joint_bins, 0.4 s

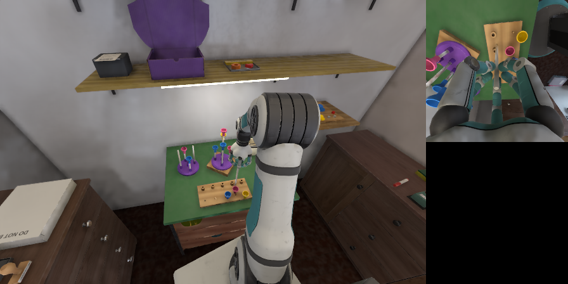R joints 27 18 113 0 49 -135, 485 -218 1015, 0 0 -100, -31 95 0, 19, tips 0 -18 145, 17 -5 144, 10 13 145, -10 14 144, -16 -5 144. Torso joints 714. Base. Camera 19 150 1669, 69 -31 -66, -42 -91 0

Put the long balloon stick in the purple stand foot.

128 128 128 128 127 128 37 128 123 131 134 126 132 132 134 132 124 133 132 121 126 132 128 128 128 128
